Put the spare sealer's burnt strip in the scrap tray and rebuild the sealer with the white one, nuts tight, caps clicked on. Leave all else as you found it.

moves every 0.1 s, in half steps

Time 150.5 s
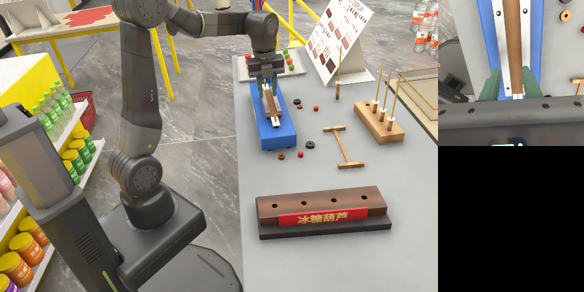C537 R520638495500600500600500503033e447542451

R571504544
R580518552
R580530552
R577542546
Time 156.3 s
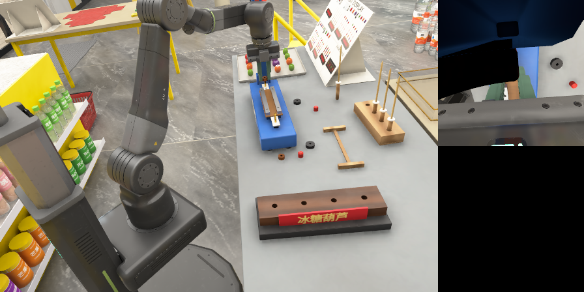C537 R521641530500600500600500502019e455553471

R499524499
R500526500
R500522500
R500514497
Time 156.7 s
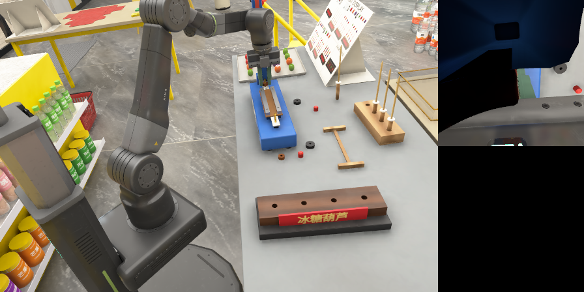C537 R521647530500600500600500503019e456554473

R500506497
hold
R499500499
hold
R499500499500500500518
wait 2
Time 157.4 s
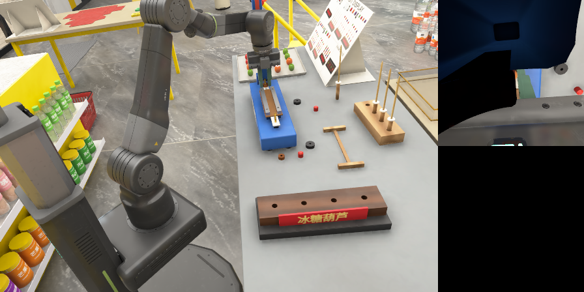C537 R521647530500600500600500503019e456554473

hold
hold
hold
R499496499
R499486499
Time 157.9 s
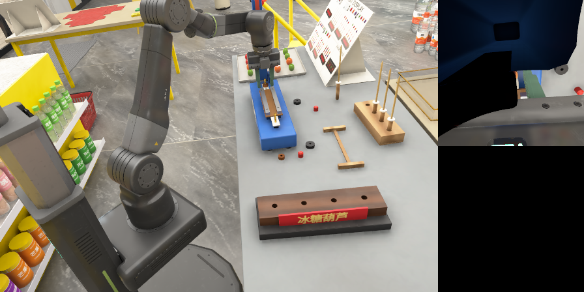C537 R521648530500600500600500503037e456554473

R500472497
R510450495
R524436492
R550444484
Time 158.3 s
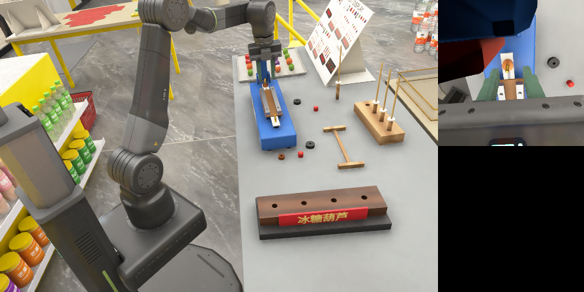C537 R523640529500600500600500503037e456553471

R573466477
R582500475
R580528478
R566556482
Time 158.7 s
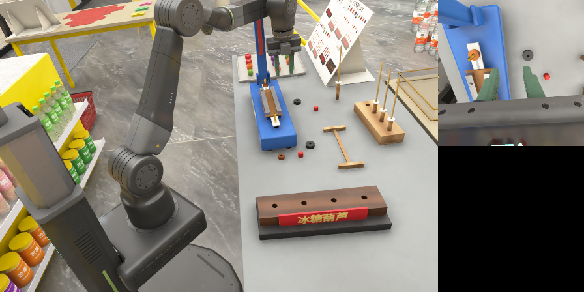C537 R538636525500600500600500503037e466559472

R550572484
R532578489
R517576494
R506556497
